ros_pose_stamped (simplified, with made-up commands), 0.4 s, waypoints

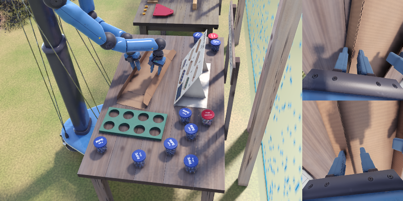R 493 6 44, -17 5 -98, -94 28 18, 38. L 364 42 42, 18 -5 -98, 94 -28 19, 26. Base. Camera 682 -1499 1304, -11 70 -71, 99 9 -7
right_pose: {position: {x: 0.4928, y: 0.0056, z: 0.0441}, orientation: {x: 0.598, y: -0.797, z: -0.071, w: 0.054}}
right_gripper: {position: 0.0383}
left_pose: {position: {x: 0.3636, y: 0.0419, z: 0.0422}, orientation: {x: 0.798, y: 0.595, z: 0.056, w: 0.076}}
left_gripper: {position: 0.0262}
base: {forward: 0.0000, left: 0.0000, turn_left: 0.000}

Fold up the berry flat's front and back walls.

right_pose: {position: {x: 0.5221, y: -0.0054, z: 0.0521}, orientation: {x: 0.599, y: -0.800, z: -0.028, w: 0.022}}
right_gripper: {position: 0.0396}
left_pose: {position: {x: 0.3347, y: 0.0506, z: 0.0541}, orientation: {x: 0.801, y: 0.598, z: 0.018, w: 0.027}}
left_gripper: {position: 0.0403}
